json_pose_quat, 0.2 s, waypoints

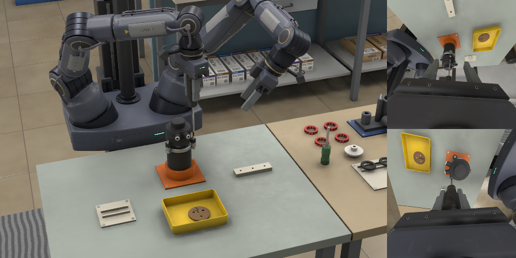R 432 106 289, 0 0 -100, -97 -24 0, 29. L 486 250 269, -19 -54 -82, 94 -34 0, 61. Base. Camera 1968 -352 1146, -82 24 -52, 30 95 -2
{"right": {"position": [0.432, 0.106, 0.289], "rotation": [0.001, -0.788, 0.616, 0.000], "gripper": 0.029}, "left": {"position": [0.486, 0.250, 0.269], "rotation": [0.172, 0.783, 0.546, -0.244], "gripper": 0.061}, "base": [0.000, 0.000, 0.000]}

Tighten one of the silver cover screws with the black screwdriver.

{"right": {"position": [0.433, 0.106, 0.289], "rotation": [0.001, -0.909, 0.417, -0.001], "gripper": 0.019}}
